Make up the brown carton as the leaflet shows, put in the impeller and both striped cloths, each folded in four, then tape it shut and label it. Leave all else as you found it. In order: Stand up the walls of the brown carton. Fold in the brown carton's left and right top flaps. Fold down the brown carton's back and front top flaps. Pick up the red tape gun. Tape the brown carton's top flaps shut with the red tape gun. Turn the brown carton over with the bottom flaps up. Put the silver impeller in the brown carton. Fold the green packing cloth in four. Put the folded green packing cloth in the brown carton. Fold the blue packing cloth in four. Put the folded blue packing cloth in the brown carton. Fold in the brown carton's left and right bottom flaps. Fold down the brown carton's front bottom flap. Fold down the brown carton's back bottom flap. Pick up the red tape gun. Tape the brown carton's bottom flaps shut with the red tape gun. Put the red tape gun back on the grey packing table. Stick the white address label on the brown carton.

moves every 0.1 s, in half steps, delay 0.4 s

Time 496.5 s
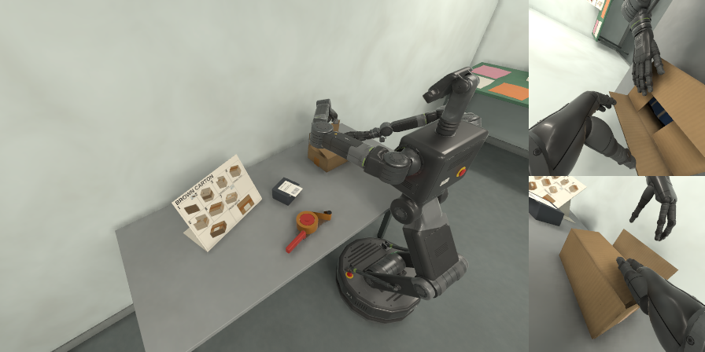C542 R620755578459591504412459526030t555604574i527645595m504653602r482645598l460622586e731690552 L578713587477591536415500447096t515513623i521394624m504393625r487394621l471395602e549663484

hold
R502496497503502499500
R503486495506502501500
R504476493510500503500i499496504
R505476491510500503500i499497503
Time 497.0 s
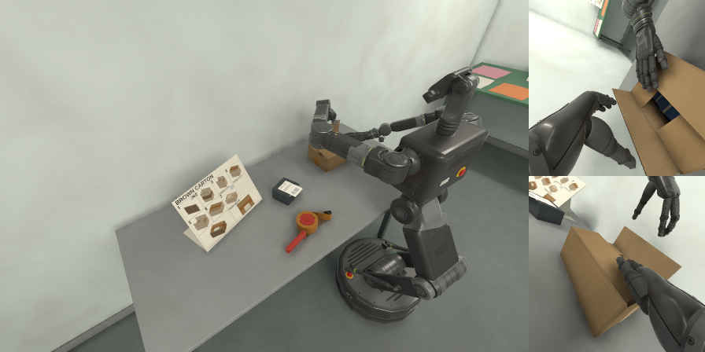C542 R620756579460592502412461527029t555604574i527644597m504654601r482645598l460623585e729691552 L577712589475588540415500447096t515513623i521394624m504393625r487394621l471395602e548663484

R507476488509500505500i499497503
R508478486509500505500
R508476486509500505500i499497502
R508476486508500502500i500498502 L498498499502500501500
R508478486505500503500 L493500508507500504500
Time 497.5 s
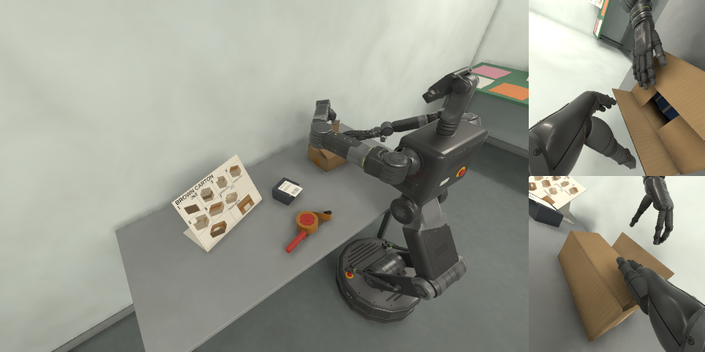C542 R621751578457590508413456524029t555604574i526642598m504654602r482645598l460623585e733692550 L577713589475588539415500447096t515513623i521394624m504393625r487394621l471395602e548663484

R508480486503502502500i500498502 L488500516512500507500
R507478488503500502500i499499501 L485500523514500508500
R505478487503500502500i499500500 L482498524516500509500e507502508
R505478487504500500500 L484498525516500509500
R504482481i500502498 L485500523515500511500
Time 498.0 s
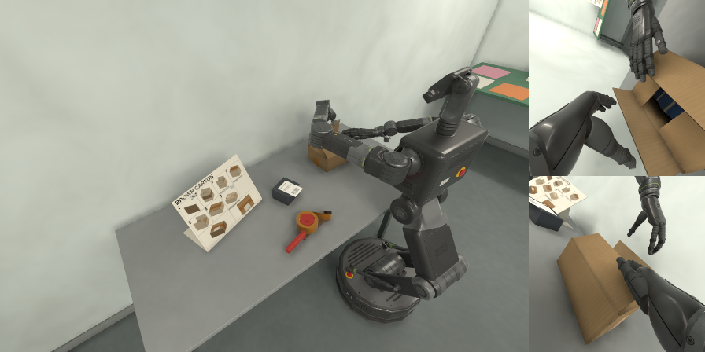C542 R622746576453587513415451521028t555604574i527641599m504654602r482645598l460623585e738696546 L576713590474587542415500447096t515513623i521394624m504393625r487394621l471395602e548663484

R495486468500506500500i501503497 L487504518511500509500
R484492452498512499500 L490508513510500506500
R478498442498516499500 L492510509509500505500
R477496443498518499500 L492510507509500505500
R477498443497518498500 L492510507509500505500
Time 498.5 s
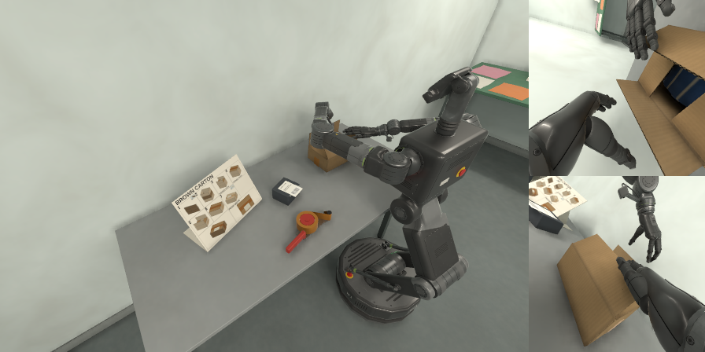C542 R624742573453587516416450520028t555604574i526642599m504654602r482645598l460623585e741698543 L572713597467579552415500447096t515513623i521394624m504393625r487394621l471395602e550665485

R476496445497516498500 L493510508509500505500
R476496445497516498500 L494510510509500505500
R475498447498516499500 L495512509507500504500
R474502456498516499500 L498514503
R472506468500516500500 L499514497
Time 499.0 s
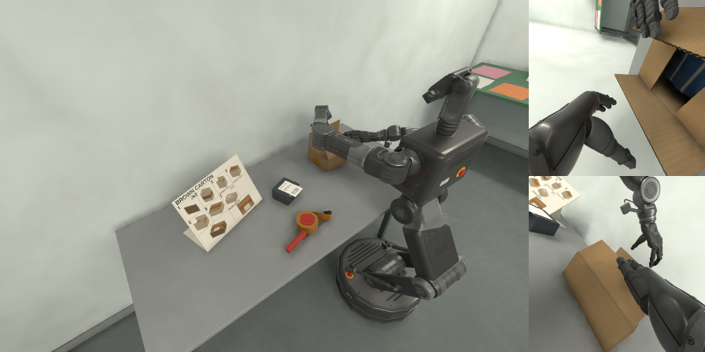C542 R619741560456588520419452533029t555604574i527644597m504654602r482645598l460623585e738714533 L570715600464574557415500447096t515513623i521394624m504393625r487394621l471395602e551667486

R472510477500514500500 L501516494
R471512479500514500500 L502518492
R471512479501512498500 L502518492
R472510480501512498500 L504516493
R480506486502508501500
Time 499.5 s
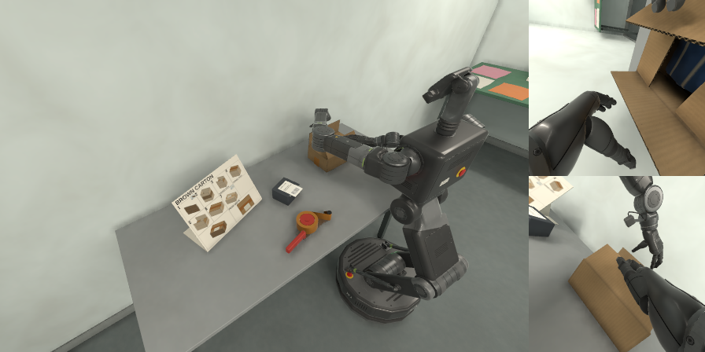C542 R613742550459588524424453545029t555604574i527644597m504654602r482645598l460623585e729728524 L569719602462571560415500447096t515513623i521394624m504393625r487394621l471395602e552670487

L502502497
hold
hold
hold
hold
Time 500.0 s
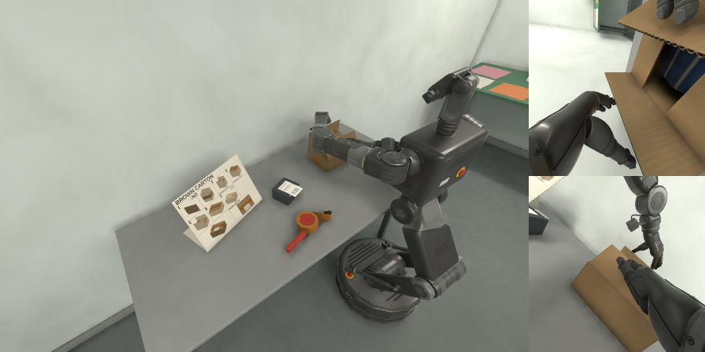C542 R607745547462588527428453551029t555604574i527644597m504654602r482645598l460623585e719736517 L569723601462571560416500446096t515513623i521394624m504393625r487394621l471395602e551672486

R502498497
R504500497
hold
hold
hold
R496502503
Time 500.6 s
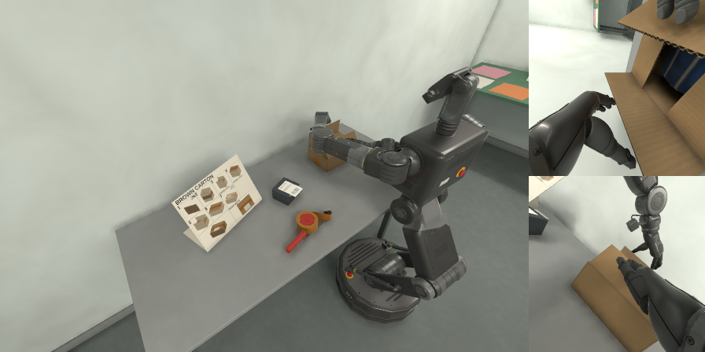C542 R607745547461588528428453551029t555604574i527644597m504654602r482645598l460623585e719736516 L569723601462571560415500447096t515513623i521394624m504393625r487394621l471395602e551672486

R492506509e495494509
R490510513
R491510511
R492510509498502499500
R492510509497502498500m500499501
R491510511495502497500
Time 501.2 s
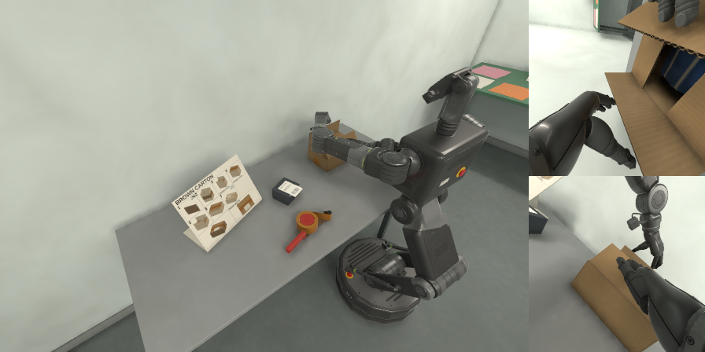C542 R607746548461588528428453551029t555604574i527644597m504654602r482645598l460623585e719736517 L569723601462571560415500447096t515513623i521394624m504393625r487394621l471395602e551672486

R491512511496504495500
R491514508496504495500m500499502
R490516506493504496500
R491516504493506496500m499498502
R493518505m500496504
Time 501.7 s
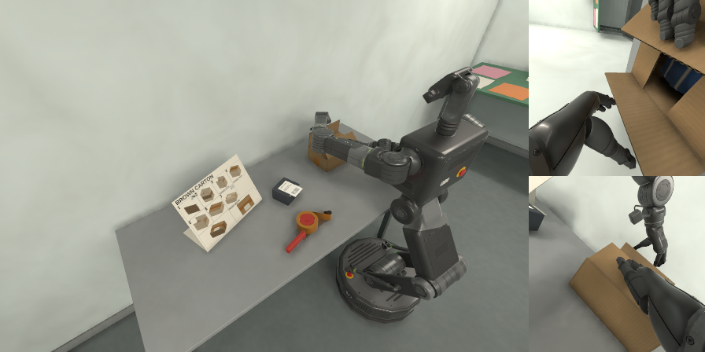C542 R605748550462589527429454553030t555604574i527644597m505654601r483645597l460623585e717735518 L570723601462571560415500447096t515513623i521394624m504393625r487394621l471395602e551672486

R494520503496504495500m499495505r500498501
R495522504494504494500m499499500r500499501
R496524503494504494500
R497526501494502494500m500500498
R498522499m499500499
